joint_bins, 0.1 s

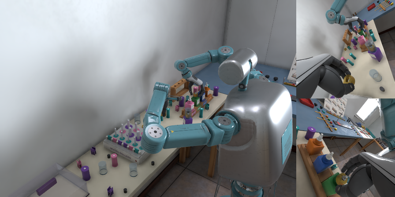R joints 122 31 -113 85 124 -112 -152, 476 -234 923, 0 0 -100, -92 -39 0, 36, tips 15 21 124, 24 72 125, 6 72 125. L joints 112 59 -78 125 95 -67 16, 461 154 992, 0 0 -100, -61 80 0, 19, tips 16 -29 124, 23 -64 126, 7 -64 125. Torso joints 190. Base. Camera -220 1149 1784, 53 -68 -50, -79 -61 -2

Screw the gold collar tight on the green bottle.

128 128 128 128 128 128 128 97 128 128 128 128 128 128 128 128 128 128 128 128 128 128 128 128 12 128 128 128 128 128 128 128 128 128 128 128 128 128
